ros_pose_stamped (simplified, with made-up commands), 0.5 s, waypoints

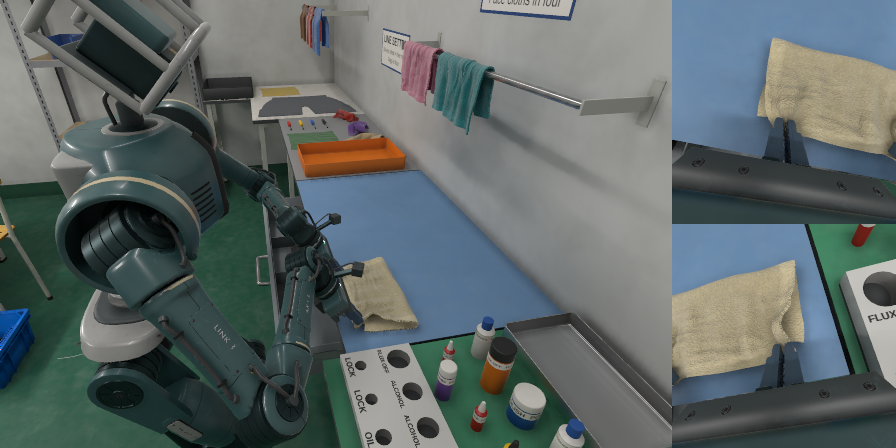R 420 -98 823, 56 0 -83, 0 -100 0, 4. L 418 76 824, 57 1 -82, 1 -100 -1, 5. Base. Camera 239 -727 1472, 18 84 -52, 98 -21 0
right_pose: {position: {x: 0.4205, y: -0.0976, z: 0.8233}, orientation: {x: 0.956, y: 0.000, z: 0.293, w: 0.002}}
right_gripper: {position: 0.0041}
left_pose: {position: {x: 0.4179, y: 0.0761, z: 0.8239}, orientation: {x: -0.954, y: -0.004, z: -0.301, w: 0.004}}
left_gripper: {position: 0.0046}
base: {forward: 0.0000, left: 0.0000, turn_left: 0.000}

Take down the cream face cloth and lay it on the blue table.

right_pose: {position: {x: 0.4853, y: -0.0971, z: 0.9117}, orientation: {x: 0.956, y: 0.000, z: 0.293, w: 0.002}}
right_gripper: {position: 0.0056}
left_pose: {position: {x: 0.4839, y: 0.0783, z: 0.9131}, orientation: {x: -0.955, y: -0.006, z: -0.295, w: -0.001}}
left_gripper: {position: 0.0057}
base: {forward: -0.0001, left: 0.0001, turn_left: 0.000}
